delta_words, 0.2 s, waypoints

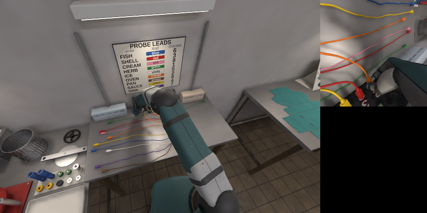R -138 764 643, 31 69 66, -79 57 -23, 0, tips 16 37 124, 16 59 126, 7 45 62. Base. Head 0 48. Camera 1661, 0 74 67, 100 0 0

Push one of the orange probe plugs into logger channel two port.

R left 1 away 3 tipaway 0t501522491i504476490m500500501 B500500500 E500499
